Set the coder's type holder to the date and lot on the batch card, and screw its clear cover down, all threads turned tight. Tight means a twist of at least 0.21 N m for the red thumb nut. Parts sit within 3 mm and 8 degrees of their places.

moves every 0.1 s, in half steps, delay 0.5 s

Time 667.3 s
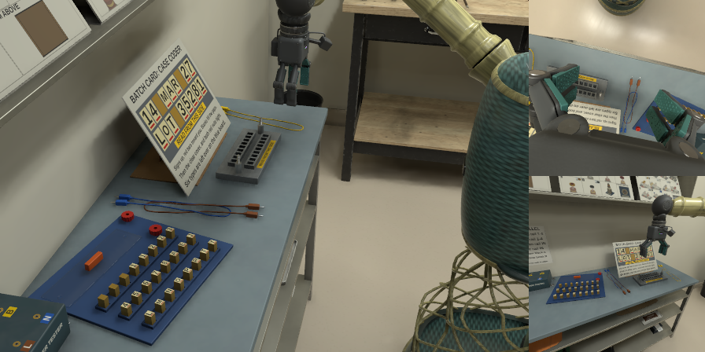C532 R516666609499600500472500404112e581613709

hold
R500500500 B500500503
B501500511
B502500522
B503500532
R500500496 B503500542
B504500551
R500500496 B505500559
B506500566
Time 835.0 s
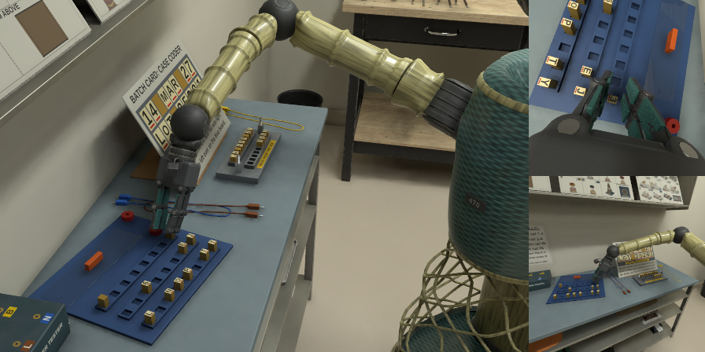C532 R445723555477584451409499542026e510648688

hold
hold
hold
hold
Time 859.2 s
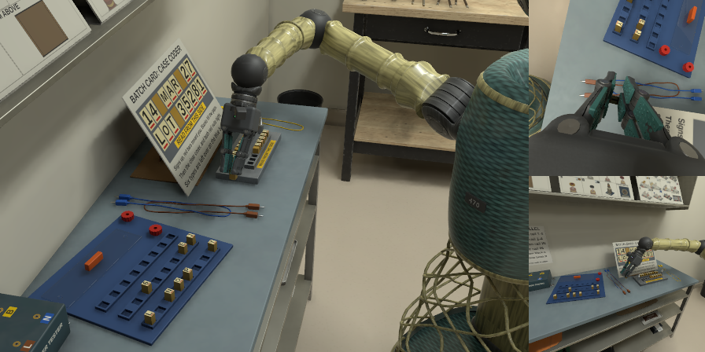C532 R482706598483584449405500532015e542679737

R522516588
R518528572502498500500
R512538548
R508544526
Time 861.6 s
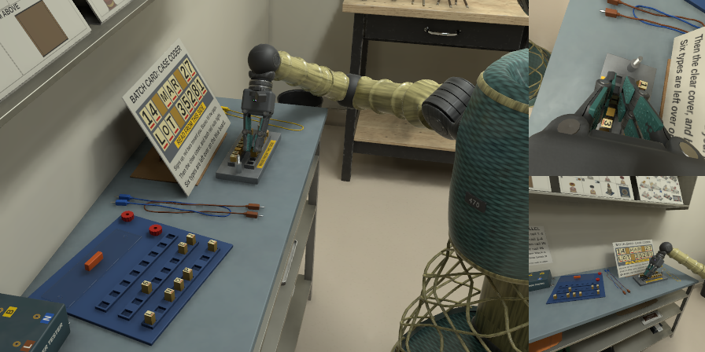C532 R493720640488585448403501524015e572728747

hold
R500500500500500500500
hold
hold
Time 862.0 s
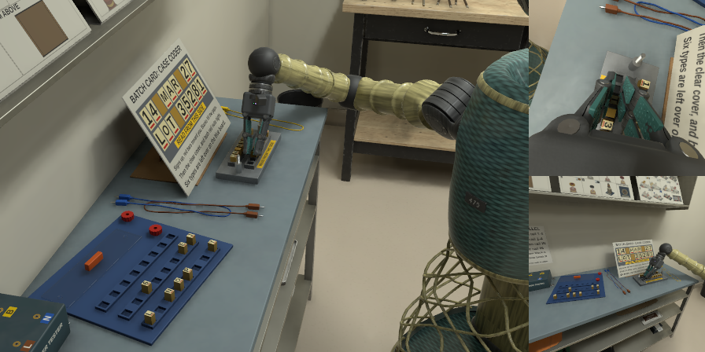C532 R493721640487585448403500524015e573728747

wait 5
R500500500500500500510
R500500500500500500508
hold
hold
R500498498
R502492498
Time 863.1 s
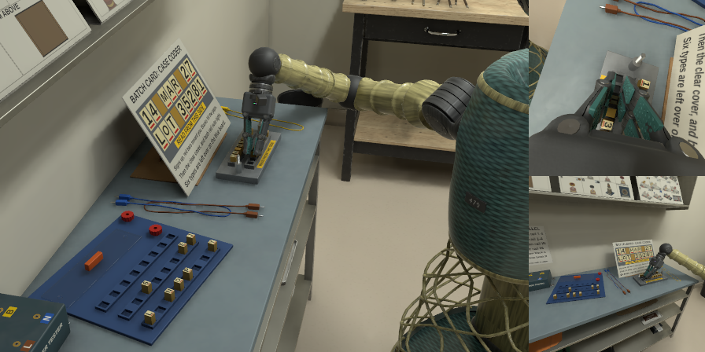C532 R493721640487584448403500524015e573728747

R502482498500500500503
R500462492
R496446484
R490454464
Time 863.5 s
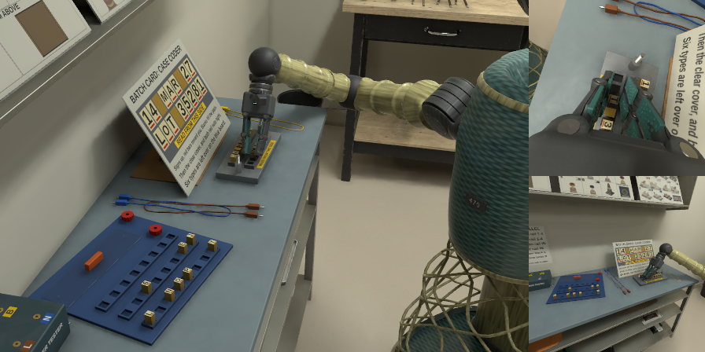C532 R493721640487584448403500524023e572728747

R484468440
R476484416502502500500
R473496402500504500500
R473500396498504500500
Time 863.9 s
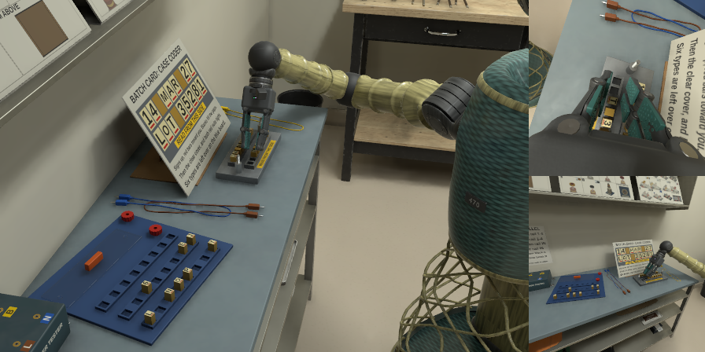C532 R492714638487584448403500524026e568723747

R471500394498506502500
R471500394500506502500
R471502394500506502500
R471502394498506502500
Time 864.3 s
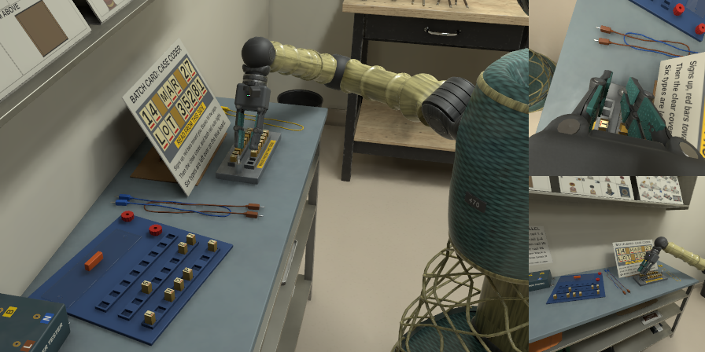C532 R487709621487585449403501525026e555704745

R471500394498506502500
R473500394498506502500
R473502392
R471502392498504502500
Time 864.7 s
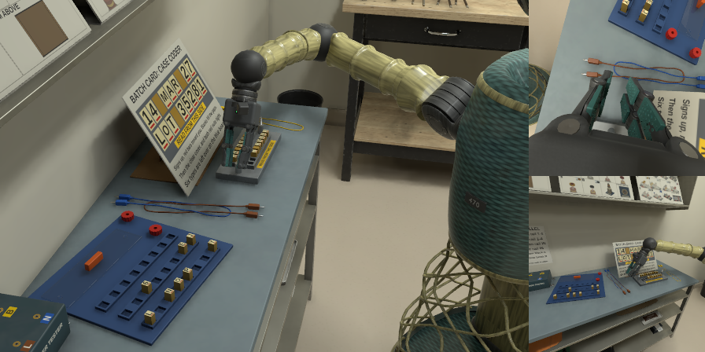C532 R481710598485585450404500529026e540675734

R471500394498506500500
R471500394498506502500
R471500396498506502500
R471502396498506502500
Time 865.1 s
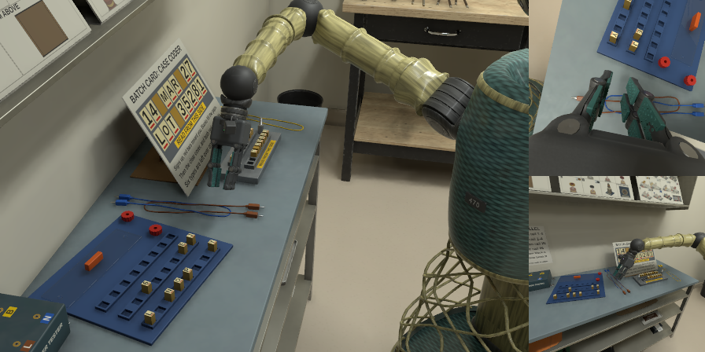C532 R474710575483585451406500533026e526651715

R471502394498506502500
R471500392498506502500
R471502394
R473508400498504502500
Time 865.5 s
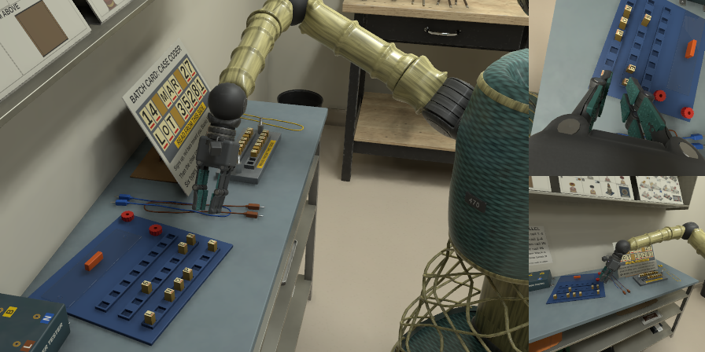C532 R467710552481585451407500537026e515638691

R474514408
R480522424
R486528444
R490526470
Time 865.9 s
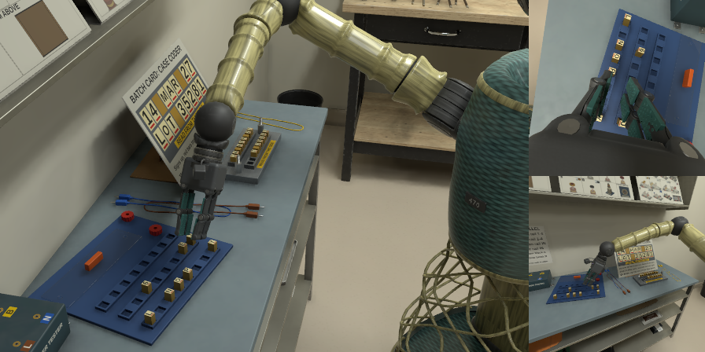C532 R460710529479585452408500540026e508631666

R494520490
R500512498
hold
hold
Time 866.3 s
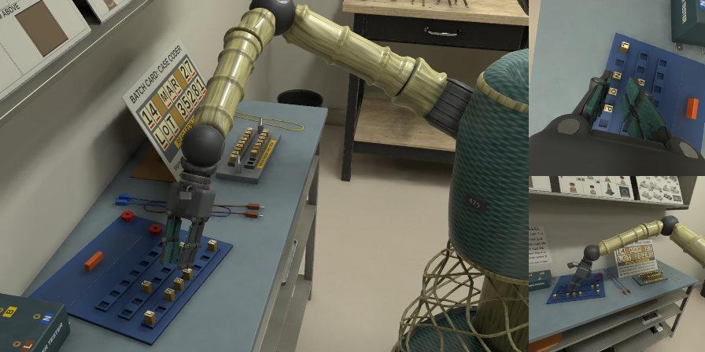C532 R456715512478585452409499541026e504632649

R500498500
hold
hold
hold
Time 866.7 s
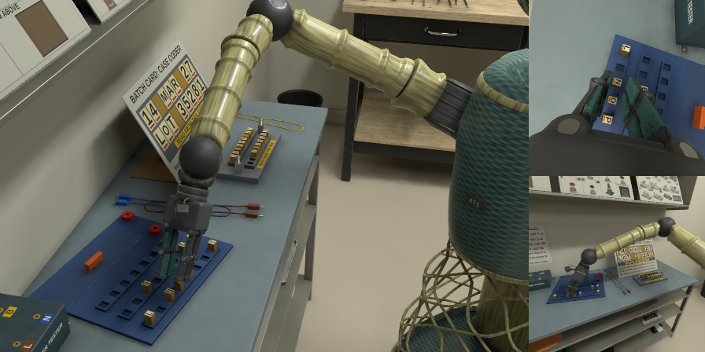C532 R455718510477584452409499541026e503633647

R500508502
R498518502500502498500
R498524502
R500522500
R502516500
R502508500
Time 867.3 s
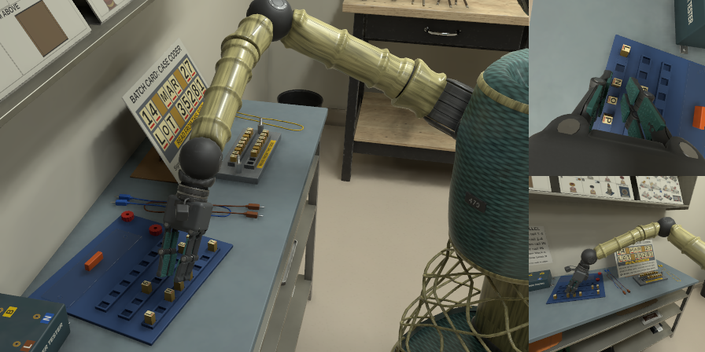C532 R455719511477584451409499541026e503634647

R500504500
hold
R500500500500500500483
hold
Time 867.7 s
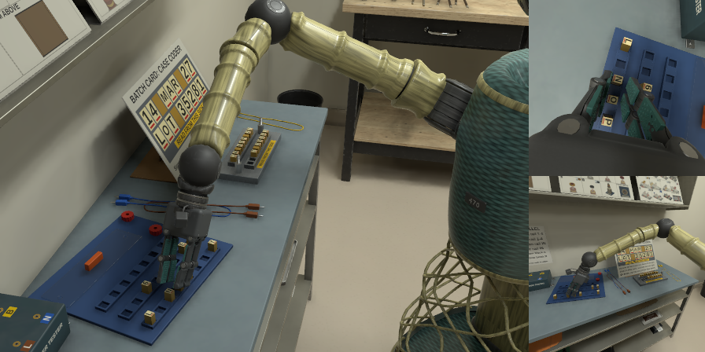C532 R455723511478585452409500542026e502635646

hold
hold
R502498500
R502490500500500500493
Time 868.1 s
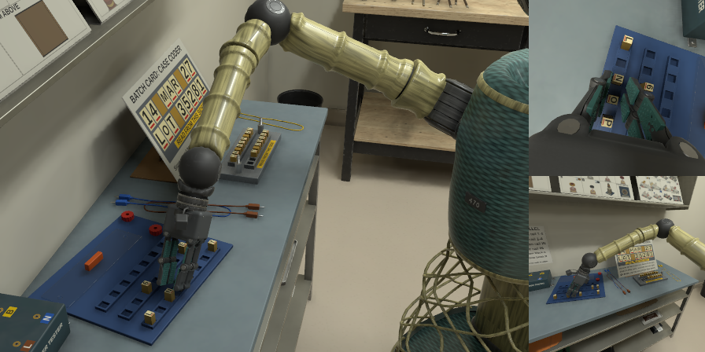C532 R455724511478585452409500542026e502636646

R500480500
R500466502
R504452506
R508446522
R514448544
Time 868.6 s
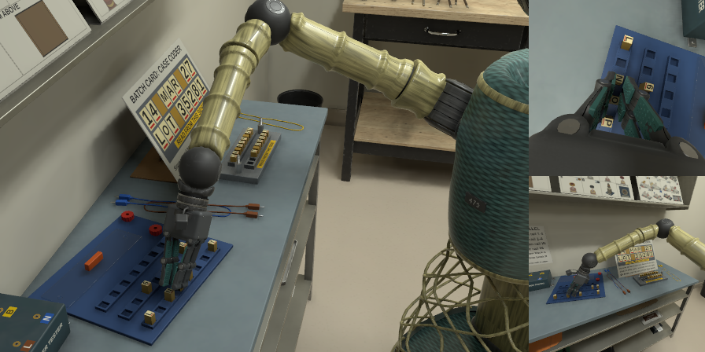C532 R455724511478585452409500542015e502635646

R520464568500498500500
R526480584502496500500
R528490594502494498500
R530494598500494498500
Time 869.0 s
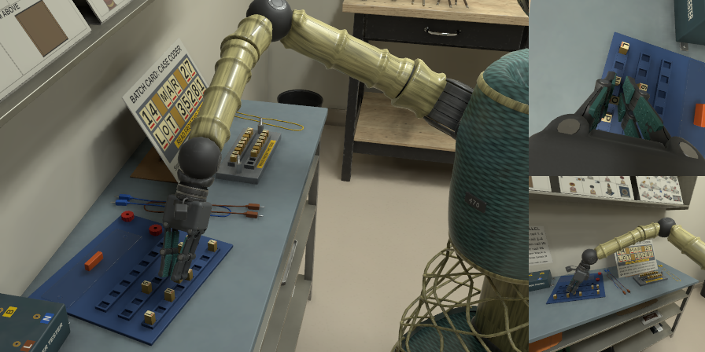C532 R455716512478585452409500542015e504632650

R530496600
R530496598502496500500
R529496598502494498500
R529496598502494498500
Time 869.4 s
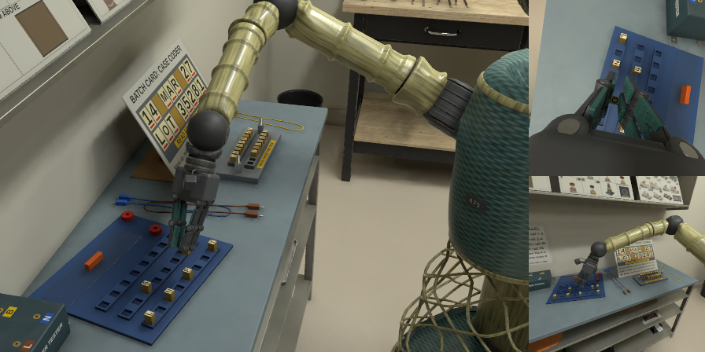C532 R460709528478584451409500541015e509632669

R529498600502494498500
R529496598502494500500
R530496598502494500500
R530496598502494498500
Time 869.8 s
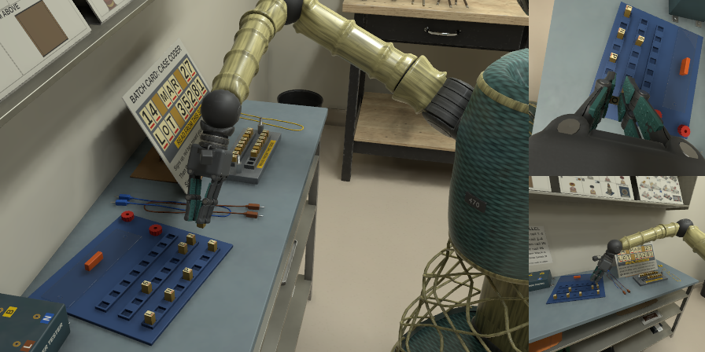C532 R466708550480584450407500537015e516638693

R529498600
R529496600500496500500
R530496600500494500500
R530496600502494498500
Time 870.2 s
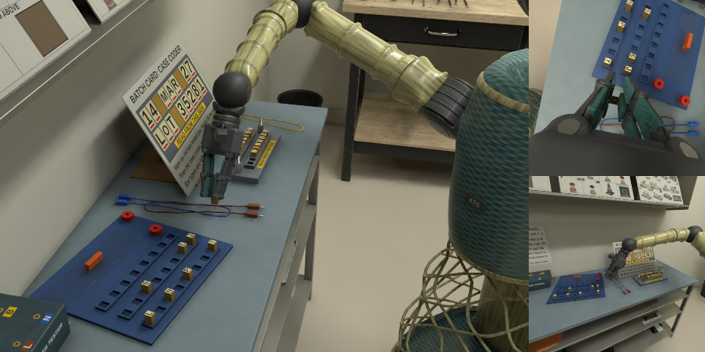C532 R473707572482584449406500533015e526651715

R530498598502494498500
R530498596502494500500
R529502598e560610530
R528508596502496498500e564592528
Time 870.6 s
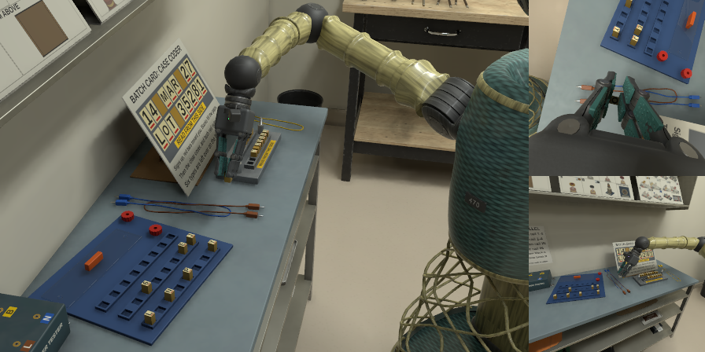C532 R479706594483584448405500530015e540674734

R528518586
R524528570
R514538546
R506544524
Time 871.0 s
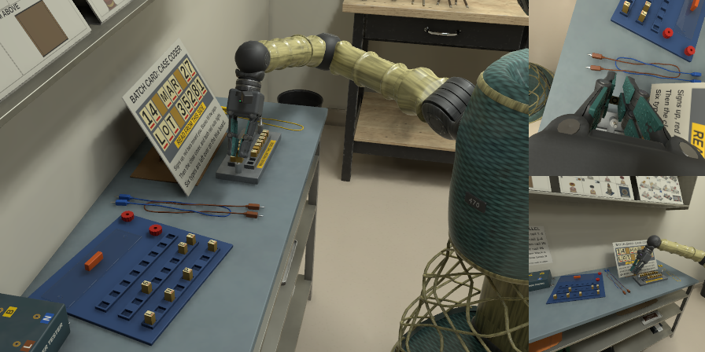C532 R486705615485584447403499526015e553701744

R502536510
R502522502
hold
R500502500
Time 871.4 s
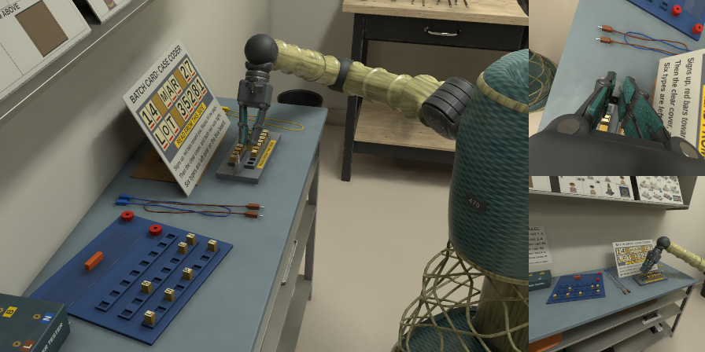C532 R491710633487584447403500525015e566718747

hold
hold
hold
R500500498
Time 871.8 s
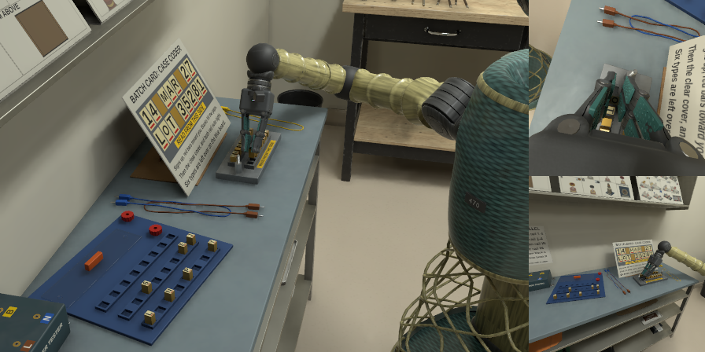C532 R492717635487584448403500525015e568720748

R500502496502498502500
R500504496
R502508498
R502510500
R502510500
R500510498
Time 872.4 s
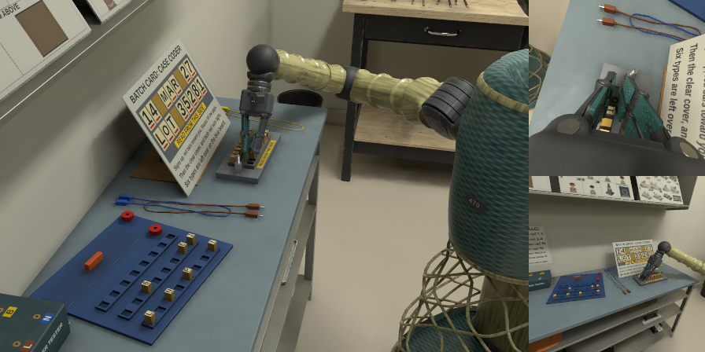C532 R491718635487584448403500525015e568720748

R500510498
R500508500
hold
hold
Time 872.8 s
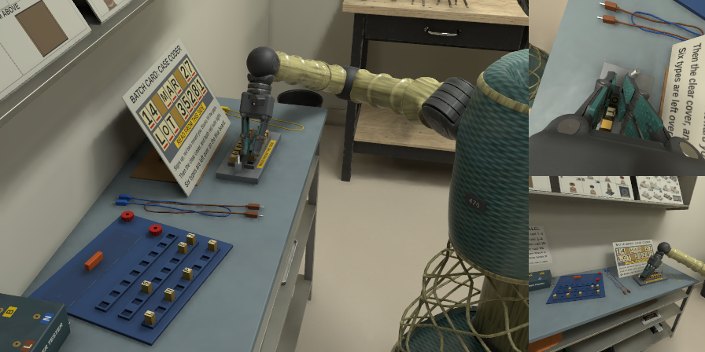C532 R492720635487585449403499524015e569721748

R500500500
hold
hold
hold
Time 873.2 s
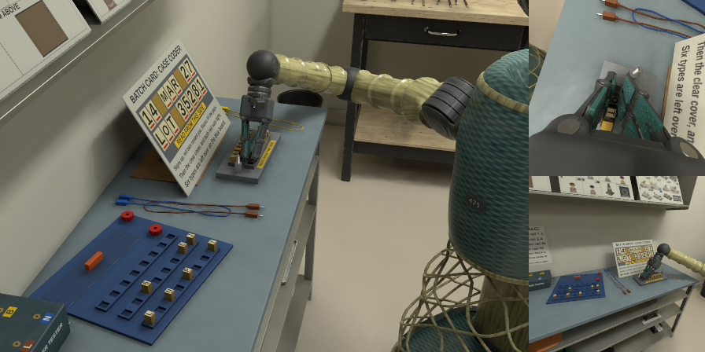C532 R492721635487585448403499524015e569721748

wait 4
R500500500500500500510
R500500500500500500508
hold
R502500498
hold
R502492498
R500482498
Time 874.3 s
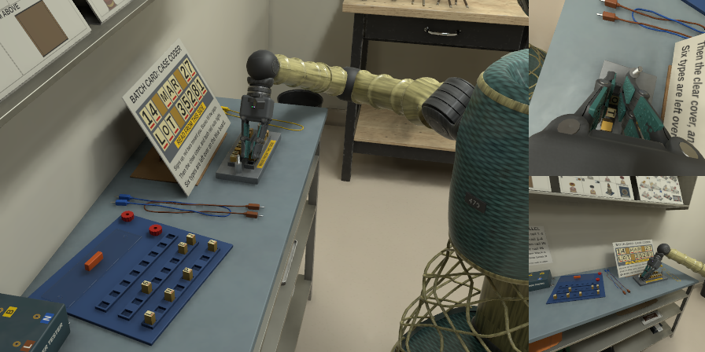C532 R491721635487585448403500524023e570722748

R498464494
R496448486500500500503
R490452466
R484466444
R476482422498502502500
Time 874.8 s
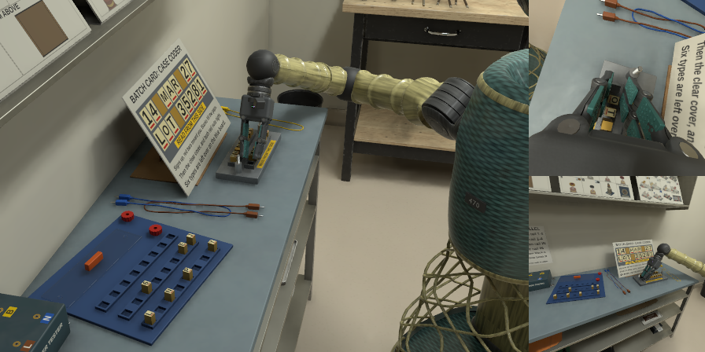C532 R492720635487585448403500524023e569721748

R470494406494502502500
R469500400492504502500
R469500398492504504500
R469498396490504506500
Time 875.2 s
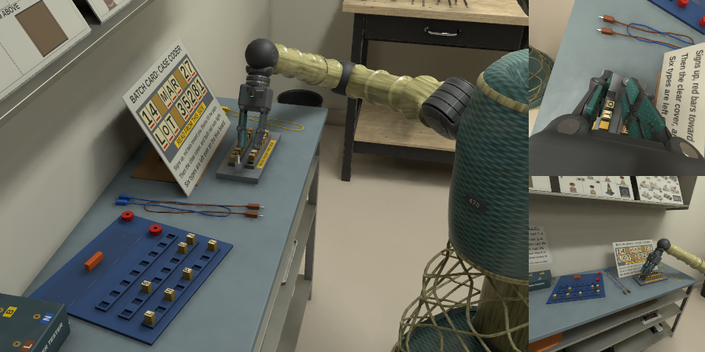C532 R490711629487585448403500524026e560710746

R469500396490506504500
R468500398490506504500
R468500398490504504500
R470498398490504506500
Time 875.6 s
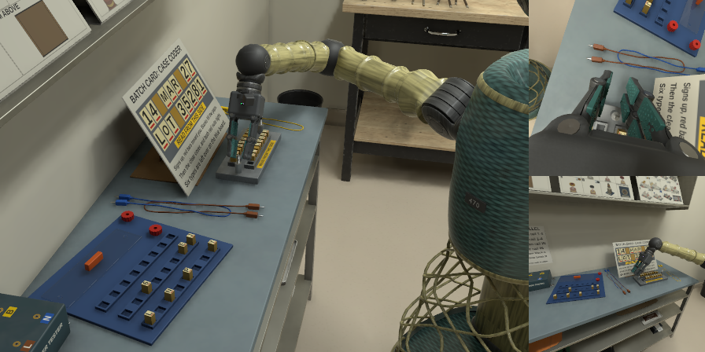C532 R483709609485583446403500526026e547688740

R469500398490506506500
R469500396490506504500
R469500398490504504500
R471500398490504504500
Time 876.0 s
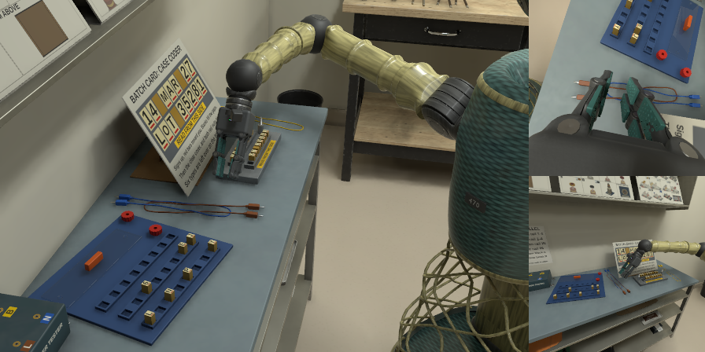C532 R476709586481579442404499529026e533666727

R469500396490506504500
R469500398490506504500
R469500398490504504500
R469500398490504504500
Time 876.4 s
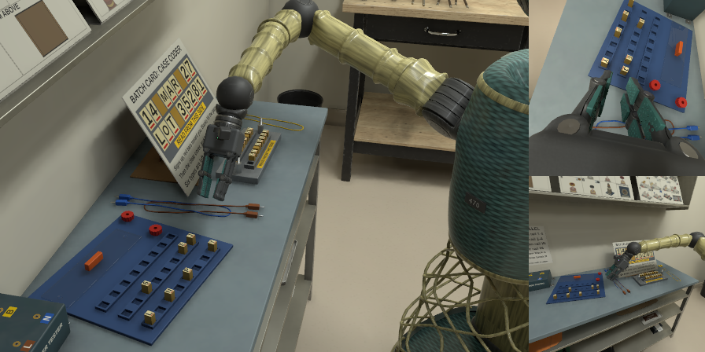C532 R469709564477575438406498533026e521651709

R469500396490504504500
R469498396488506504500e468488404
R469498398488506504500
R468500400490504504500
